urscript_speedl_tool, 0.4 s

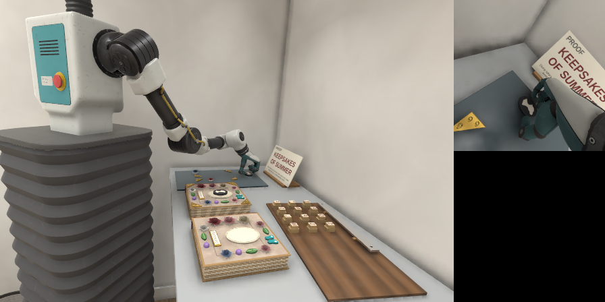R 133 387 1157, 0 100 0, 87 0 50, 29, tips 16 16 107, 16 77 108, 7 43 74, -10 40 66, -21 39 60. Base. Camera 398, 1 23 97, 100 -5 0

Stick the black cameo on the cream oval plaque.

speedl(in_tool([0.000, 0.001, 0.010, 0.00, 0.00, 0.00]), a=5)
rq_move(191)
set_thumb([0.000, 0.016, -0.003])
set_index([0.000, -0.013, -0.003])
set_middle([0.000, 0.000, 0.000])
set_ring([0.000, 0.000, 0.000])
set_little([0.000, 0.000, 0.000])
set_base([0.000, 0.000, 0.000])
